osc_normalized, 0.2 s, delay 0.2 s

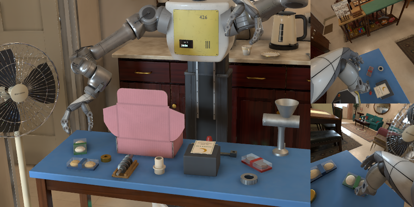R 700 -339 86, 31 18 -93, 47 -88 -1, 70, tips 12 8 134, 25 94 135, 6 94 135, -11 94 131. L 670 305 482, 28 -27 -92, 14 -94 32, 70, tips 12 -8 134, 25 -94 135, 6 -94 135, -11 -95 131. Base. Camera 2389 618 854, -89 -33 -33, -33 94 -4

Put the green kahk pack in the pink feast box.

[-0.003, 0.000, 0.002, 0.000, 0.000, 0.000, -0.34, 0.000, 0.000, 0.000, 0.000, 0.000, 0.000, 0.000, 0.000, 0.000, 0.000, 0.000, 0.000, -0.001, 0.003, 0.005, 0.000, 0.000, 0.000, -0.35, 0.000, 0.000, 0.000, 0.000, 0.000, 0.000, 0.000, 0.000, 0.000, 0.000, 0.000, 0.000, 0.000, 0.000, 0.000]
